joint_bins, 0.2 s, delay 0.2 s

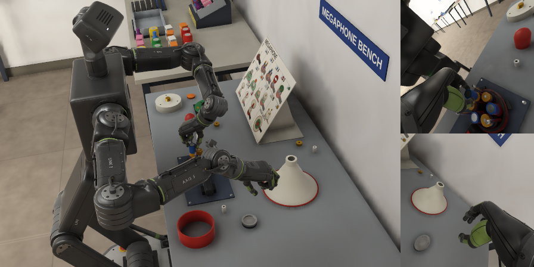R joints 69 93 -72 122 67 -41 29, 449 -380 204, 20 3 -98, 96 17 20, 32, tips 15 23 125, 23 70 126, 6 70 125, -10 40 66, -22 39 60. L joints 84 8 -99 95 116 -100 -122, 294 13 108, -4 -2 -100, 87 -49 -3, 10, tips 15 -29 124, 15 -63 125, 7 -45 63, -10 -43 56, -22 -41 51. Torso joints 452. Base. Camera 166 -1356 1163, 10 80 -59, 98 -18 -8

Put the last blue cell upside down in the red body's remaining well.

128 128 128 128 128 128 128 85 128 128 128 128 128 128 128 128 128 128 128 128 128 128 128 126 128 127 127 126 129 127 0 128 128 128 128 128 128 128 128 128 128 128 128 128 128 128 128 128 128 128
